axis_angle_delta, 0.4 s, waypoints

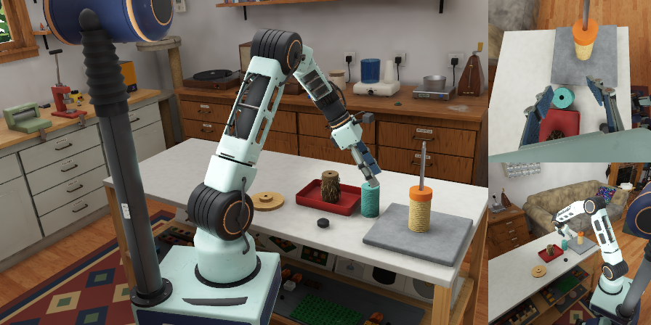R 503 -311 153, -3 -50 -87, -100 6 0, 78. Base. Camera -746 -307 726, 88 28 -38, 26 -96 -9

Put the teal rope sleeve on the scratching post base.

position: 3.4 4.3 -1.2; rotation: 0.88 -0.45 0.13 0.3
base: 0.0 0.0 0.0
